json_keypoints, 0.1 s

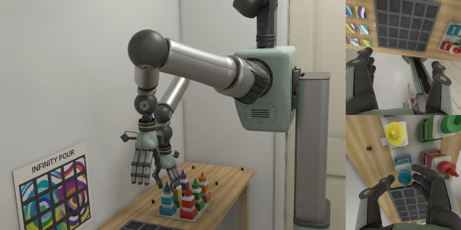R 470 -30 946, -1 0 -100, -99 17 1, 39, tips 0 -29 144, 23 27 146, 0 28 146, -23 27 146. L 392 275 1125, 0 0 -100, 0 -100 0, 126, tips 0 76 145, 23 -74 147, 0 -74 147, -23 -74 147. Base. Camera -159 1394 1575, 37 -91 -20, -93 -37 -4
{"right": {"points": [470.7, -30.9, 1065.5, 498.7, -35.3, 945.2, 440.4, -25.4, 945.8], "thumb": [0.0, -28.8, 144.5], "index": [23.0, 26.6, 146.2], "middle": [0.0, 28.0, 146.5], "ring": [-23.0, 26.6, 146.2]}, "left": {"points": [392.6, 275.4, 1244.8, 392.4, 202.3, 1124.8, 392.2, 348.4, 1124.8], "thumb": [0.0, 75.7, 144.9], "index": [23.0, -74.1, 146.5], "middle": [0.0, -74.1, 146.5], "ring": [-23.0, -74.1, 146.5]}, "base": [0.0, 0.0, 0.000]}

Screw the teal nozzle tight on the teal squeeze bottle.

{"right": {"points": [470.9, -29.8, 1065.8, 498.0, -19.3, 945.5, 441.3, -38.7, 946.0], "thumb": [0.0, -29.6, 144.6], "index": [23.0, 26.3, 146.1], "middle": [0.0, 27.8, 146.5], "ring": [-23.0, 27.0, 146.3]}, "left": {"points": [392.4, 275.5, 1244.9, 392.2, 202.5, 1124.9, 392.1, 348.6, 1124.9]}, "base": [0.2, 0.1, 0.000]}
